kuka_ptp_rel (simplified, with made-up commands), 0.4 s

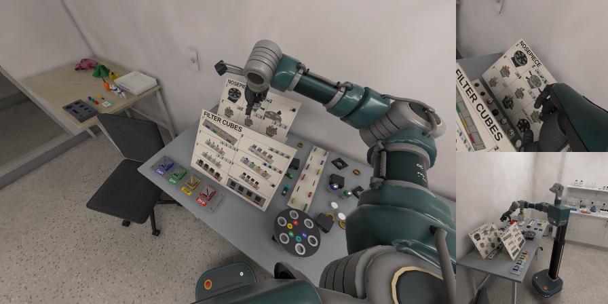R joints 86 54 -73 108 56 -93 74, 581 -214 330, 1 3 -100, 91 -42 -1, 25, tips 16 19 106, 16 75 107, 6 43 74, -10 41 66, -21 39 60. Torso joints 822. Base. Head -14 51. Camera 128 -23 677, 61 -15 -78, -24 -97 0

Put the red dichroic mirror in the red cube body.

PTP_REL {A1 -4.16, A2 11.83, A3 4.82, A4 -0.82, A5 1.40, A6 4.53, A7 -8.08}
SET_torso({t1 1.2})
